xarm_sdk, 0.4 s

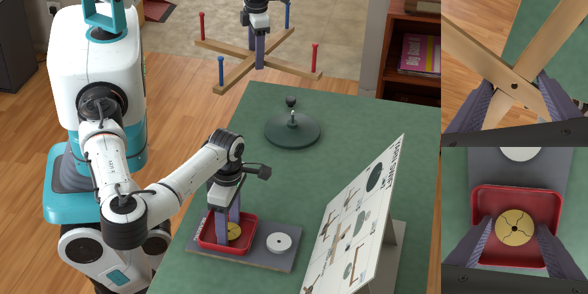R 312 -336 26, 0 0 -100, -46 -89 0, 70. L 474 281 103, 0 1 -100, 10 -99 -1, 67. Base. Camera 196 -1440 1183, 7 77 -63, 99 -12 -3
right.set_servo_cartesian([311.9, -336.1, 26.0, -179.9, 0.0, -27.2])
right.set_gripper_position(463)
left.set_servo_cartesian([473.9, 280.8, 103.0, -179.7, 0.0, 6.0])
left.set_gripper_position(442)
base.move(0.0, 0.0, 0.0)

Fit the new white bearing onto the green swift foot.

right.set_servo_cartesian([314.4, -336.5, 46.6, -179.9, 0.0, -27.1])
left.set_servo_cartesian([473.8, 280.7, 104.3, -179.7, 0.0, 6.0])
left.set_gripper_position(378)
base.move(0.0, 0.1, 0.0)
